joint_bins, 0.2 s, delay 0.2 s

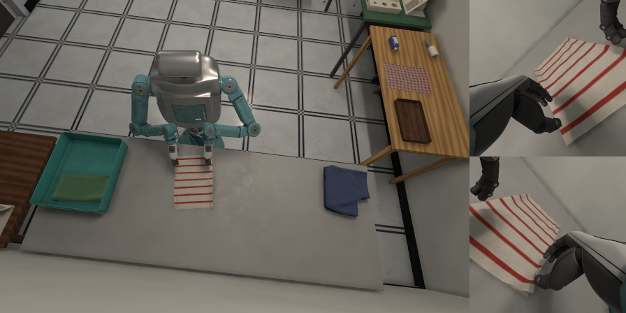R joints 26 22 -51 135 -2 -106 53, 383 -97 865, 1 0 -100, 100 0 1, 40, tips 15 19 124, 21 74 125, 4 75 125. L joints 46 33 -69 134 13 -104 75, 386 100 865, 0 0 -100, -100 0 0, 39, tips 15 -20 124, 21 -74 125, 4 -74 125. Torso joints 291. Base. Camera 927 160 2195, -38 8 -92, 6 100 6

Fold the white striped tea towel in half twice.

127 128 126 129 126 128 129 104 128 128 128 128 128 128 128 128 128 126 128 127 129 126 128 129 104 128 128 128 128 128 128 128 128 128 128 128 128 128
